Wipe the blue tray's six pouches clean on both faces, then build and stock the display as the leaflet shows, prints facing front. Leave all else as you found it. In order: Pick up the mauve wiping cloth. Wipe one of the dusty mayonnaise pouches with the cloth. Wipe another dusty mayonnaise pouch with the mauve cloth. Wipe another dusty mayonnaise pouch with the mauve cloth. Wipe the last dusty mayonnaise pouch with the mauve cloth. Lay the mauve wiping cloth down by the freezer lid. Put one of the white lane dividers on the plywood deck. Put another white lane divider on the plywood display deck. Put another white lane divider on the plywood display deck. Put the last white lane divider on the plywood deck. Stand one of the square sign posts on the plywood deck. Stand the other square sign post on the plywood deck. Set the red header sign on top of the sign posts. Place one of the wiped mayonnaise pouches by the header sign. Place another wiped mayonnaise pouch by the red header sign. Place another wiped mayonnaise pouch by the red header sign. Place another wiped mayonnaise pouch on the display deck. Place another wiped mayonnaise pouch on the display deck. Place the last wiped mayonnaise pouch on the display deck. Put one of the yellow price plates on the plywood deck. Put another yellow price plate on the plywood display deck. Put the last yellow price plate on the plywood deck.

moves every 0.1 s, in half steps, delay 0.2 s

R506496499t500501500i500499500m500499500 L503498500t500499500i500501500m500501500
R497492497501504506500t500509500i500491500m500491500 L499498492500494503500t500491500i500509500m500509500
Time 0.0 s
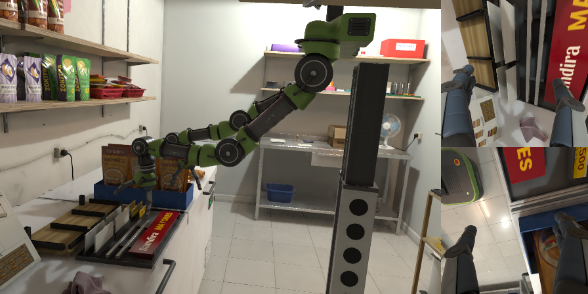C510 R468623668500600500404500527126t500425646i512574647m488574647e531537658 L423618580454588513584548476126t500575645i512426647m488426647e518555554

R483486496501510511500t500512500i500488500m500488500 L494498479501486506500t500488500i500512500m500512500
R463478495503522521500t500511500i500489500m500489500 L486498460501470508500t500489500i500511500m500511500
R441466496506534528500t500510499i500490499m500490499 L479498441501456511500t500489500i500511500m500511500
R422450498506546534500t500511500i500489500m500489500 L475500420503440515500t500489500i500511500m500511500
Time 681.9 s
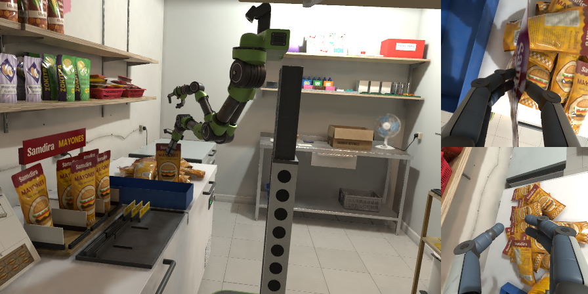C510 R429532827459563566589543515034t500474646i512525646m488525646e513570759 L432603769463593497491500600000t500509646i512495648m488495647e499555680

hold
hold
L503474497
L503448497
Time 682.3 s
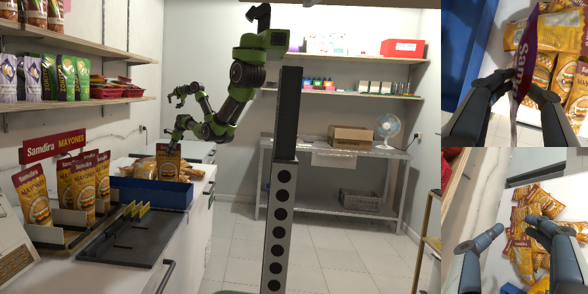C510 R429532827459563566589543515034t500474646i512525646m488525646e513570759 L432603769463593496491500600000t500506645i512493649m488495647e499555680

L501418498
L500392500
L502376501
L504374498
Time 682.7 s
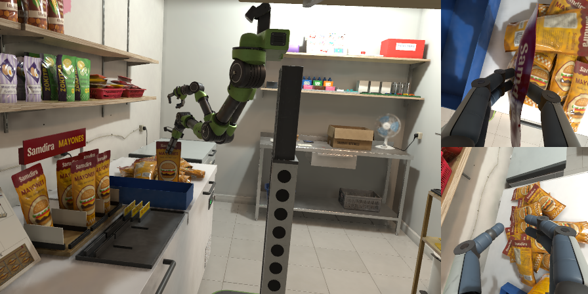C510 R429532827459563566589543514034t500474646i512525646m488525646e513570759 L432596769463593496491501600000t500506645i512493649m488494648e499554680

L505376497
L505374497
L504390498t500480489
L504412498
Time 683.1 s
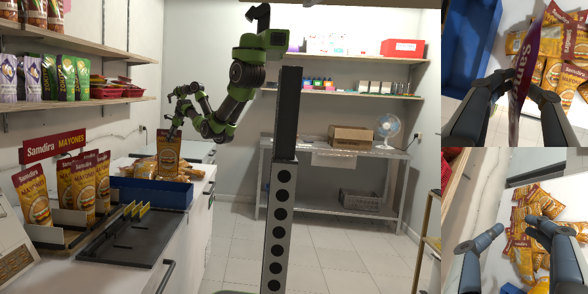C510 R429532827459563566589543515034t500474646i512525646m488525646e513570759 L432575769463593497491500600000t500507645i512494648m488494648e497551683

L505446497
Li500519490
hold
hold
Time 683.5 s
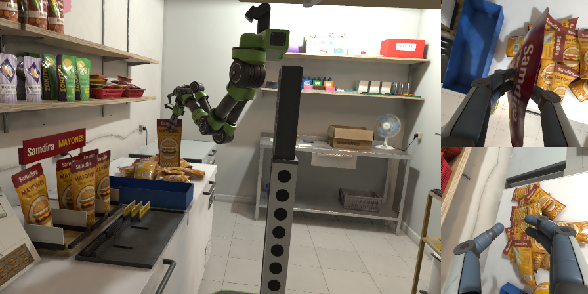C510 R429532827459563566589543514034t500474646i512525646m488525646e513570759 L432565770463593496491500600000t500507645i512494648m488494648e495548686

hold
hold
hold
L503492490
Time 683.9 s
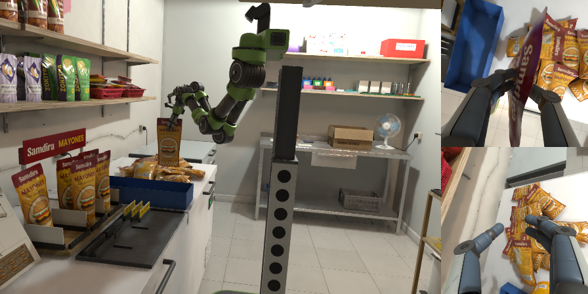C510 R429532827459563566589543514034t500474646i512525646m488525646e513570759 L432564769463593496491500600000t500507646i512494648m488494648e495548686

L502492481
L501492464
L499492450
L498492431
